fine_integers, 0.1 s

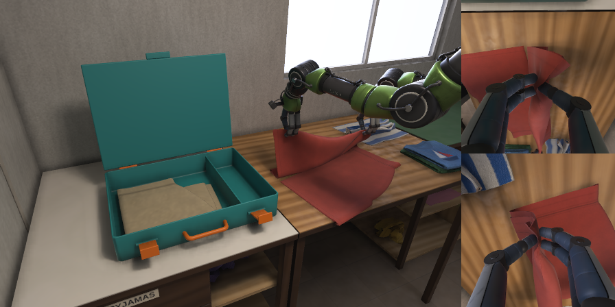R 665 -51 111, 0 0 -100, -99 11 0, 2, tips 0 -9 143, 12 9 144, -12 9 144. L 679 328 173, 0 0 -100, 99 -14 0, 0, tips 0 7 142, 12 -9 145, -12 -9 145. Base. Camera -158 949 620, 80 -37 -46, -43 -90 -1
66515,-5082,11119,-20984,23337,42,162,0,-947,14255,1152,935,14437,-1151,915,14448,67922,32848,17328,-23678,-20626,-6,0,0,742,14187,1152,-922,14462,-1151,-896,14451,0,0,0

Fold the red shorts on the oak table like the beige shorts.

66372,-5097,11122,-20979,23337,36,0,0,735,13410,1151,-346,13895,-1152,-475,13836,67513,32738,17306,-23680,-20630,-11,0,0,-838,13370,1151,464,13838,-1152,378,13904,5,0,0
